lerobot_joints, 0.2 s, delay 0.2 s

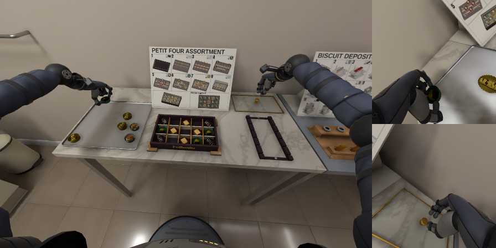R joints 84 42 -78 54 73 -57 16, 741 -377 77, 1 0 -100, 100 -3 1, 14, tips 15 32 124, 24 62 125, 7 61 125, -10 40 66, -21 39 59. L joints 94 60 -101 68 100 -47 -9, 659 439 60, 1 0 -100, -97 25 -1, 24, tips 16 -20 106, 16 -74 108, 6 -44 65, -10 -41 59, -21 -39 54. Torso joints 626. Base. Head 2 48. Camera 129 3 486, 67 3 -74, 4 -100 0
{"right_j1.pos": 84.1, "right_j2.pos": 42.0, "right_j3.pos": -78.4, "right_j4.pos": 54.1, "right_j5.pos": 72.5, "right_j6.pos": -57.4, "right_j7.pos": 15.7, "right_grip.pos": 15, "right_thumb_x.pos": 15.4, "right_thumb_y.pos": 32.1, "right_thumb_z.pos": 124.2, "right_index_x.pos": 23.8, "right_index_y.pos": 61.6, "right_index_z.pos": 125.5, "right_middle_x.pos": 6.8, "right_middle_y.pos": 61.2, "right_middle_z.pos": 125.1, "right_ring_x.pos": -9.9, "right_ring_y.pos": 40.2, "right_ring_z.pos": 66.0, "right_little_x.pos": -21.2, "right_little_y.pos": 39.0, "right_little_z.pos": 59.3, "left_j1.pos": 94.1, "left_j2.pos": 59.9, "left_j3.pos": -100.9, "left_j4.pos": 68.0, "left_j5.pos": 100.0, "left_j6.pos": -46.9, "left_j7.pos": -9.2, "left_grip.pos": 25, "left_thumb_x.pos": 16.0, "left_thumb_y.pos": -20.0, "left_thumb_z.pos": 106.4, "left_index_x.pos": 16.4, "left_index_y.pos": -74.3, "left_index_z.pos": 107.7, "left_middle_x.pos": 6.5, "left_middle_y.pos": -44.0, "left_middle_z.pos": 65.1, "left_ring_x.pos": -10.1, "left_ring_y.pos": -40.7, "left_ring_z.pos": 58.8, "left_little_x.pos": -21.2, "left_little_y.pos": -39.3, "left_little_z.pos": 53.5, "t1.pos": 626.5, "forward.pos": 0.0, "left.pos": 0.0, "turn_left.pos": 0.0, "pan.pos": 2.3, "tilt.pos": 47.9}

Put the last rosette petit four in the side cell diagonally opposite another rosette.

{"right_j1.pos": 84.3, "right_j2.pos": 42.0, "right_j3.pos": -78.3, "right_j4.pos": 54.2, "right_j5.pos": 72.5, "right_j6.pos": -57.6, "right_j7.pos": 15.7, "right_grip.pos": 15, "right_thumb_x.pos": 15.4, "right_thumb_y.pos": 32.0, "right_thumb_z.pos": 124.2, "right_index_x.pos": 24.4, "right_index_y.pos": 61.9, "right_index_z.pos": 125.8, "right_middle_x.pos": 6.8, "right_middle_y.pos": 61.2, "right_middle_z.pos": 125.1, "right_ring_x.pos": -9.9, "right_ring_y.pos": 40.1, "right_ring_z.pos": 65.8, "right_little_x.pos": -21.0, "right_little_y.pos": 39.0, "right_little_z.pos": 59.3, "left_j1.pos": 96.1, "left_j2.pos": 59.7, "left_j3.pos": -102.5, "left_j4.pos": 82.7, "left_j5.pos": 98.0, "left_j6.pos": -46.2, "left_j7.pos": -6.8, "left_grip.pos": 10, "left_thumb_x.pos": 16.3, "left_thumb_y.pos": -22.6, "left_thumb_z.pos": 105.4, "left_index_x.pos": 16.8, "left_index_y.pos": -70.9, "left_index_z.pos": 106.9, "left_middle_x.pos": 6.5, "left_middle_y.pos": -45.0, "left_middle_z.pos": 64.1, "left_ring_x.pos": -10.0, "left_ring_y.pos": -41.5, "left_ring_z.pos": 58.0, "left_little_x.pos": -21.3, "left_little_y.pos": -40.7, "left_little_z.pos": 52.3, "t1.pos": 624.9, "forward.pos": 0.0, "left.pos": 0.0, "turn_left.pos": 0.0, "pan.pos": 2.2, "tilt.pos": 48.0}
